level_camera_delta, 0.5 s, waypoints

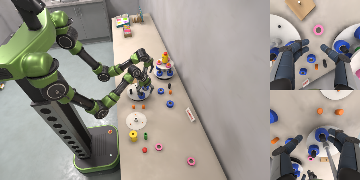R 10 924 827, -1 100 0, -100 -1 -9, 69, tips 0 -43 145, 12 43 147, -12 43 147. L 49 919 1046, -1 100 1, 73 0 69, 30, tips 0 24 145, 12 -24 147, -12 -24 147. Base. Camera 1044, -5 73 68, 100 7 0

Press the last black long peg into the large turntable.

R568471426500525499498t500501501i500499500m500499500 L629507449500521499501t500500500i500500500m500500500 B500500500
